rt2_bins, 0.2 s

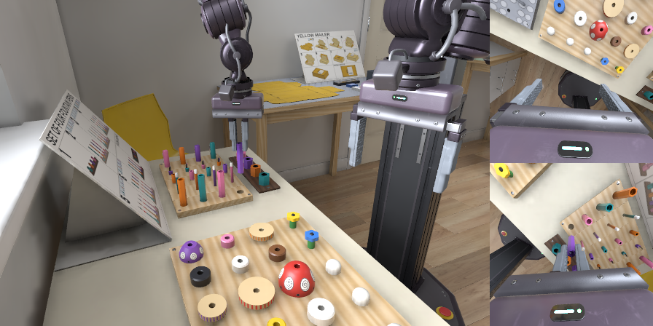R 379 -231 852, 0 0 -100, 62 -78 0, 14. L 420 144 927, 0 0 -100, 0 -100 0, 110. Camera 856 304 1133, -61 -67 -42, -73 69 -3

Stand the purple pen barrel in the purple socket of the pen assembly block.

0 101 106 141 128 128 128 255 128 128 128 128 128 128 0
